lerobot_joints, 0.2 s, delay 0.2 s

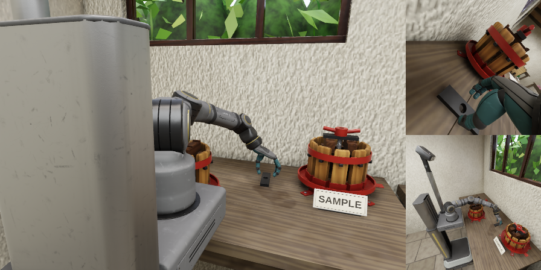R joints -24 88 -64 53 34 56 77, 614 -127 35, 0 0 -100, 9 -100 0, 46, tips 12 10 104, 20 69 105, 6 68 105. Torso joints 582. Base. Camera -388 -269 444, 89 37 -26, 38 -93 0
{"j1.pos": -23.8, "j2.pos": 88.3, "j3.pos": -63.9, "j4.pos": 53.1, "j5.pos": 33.8, "j6.pos": 55.9, "j7.pos": 76.7, "grip.pos": 57, "thumb_x.pos": 12.3, "thumb_y.pos": 10.2, "thumb_z.pos": 104.2, "index_x.pos": 20.1, "index_y.pos": 68.6, "index_z.pos": 105.3, "middle_x.pos": 5.5, "middle_y.pos": 68.3, "middle_z.pos": 105.3, "t1.pos": 582.2, "forward.pos": 0.0, "left.pos": 0.0, "turn_left.pos": 0.0}

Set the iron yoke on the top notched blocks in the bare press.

{"j1.pos": -22.8, "j2.pos": 90.9, "j3.pos": -63.1, "j4.pos": 51.1, "j5.pos": 34.1, "j6.pos": 54.7, "j7.pos": 78.7, "grip.pos": 38, "thumb_x.pos": 12.3, "thumb_y.pos": 18.1, "thumb_z.pos": 104.2, "index_x.pos": 20.1, "index_y.pos": 60.0, "index_z.pos": 105.3, "middle_x.pos": 5.5, "middle_y.pos": 59.6, "middle_z.pos": 105.3, "t1.pos": 582.3, "forward.pos": -0.1, "left.pos": -0.1, "turn_left.pos": 0.0}
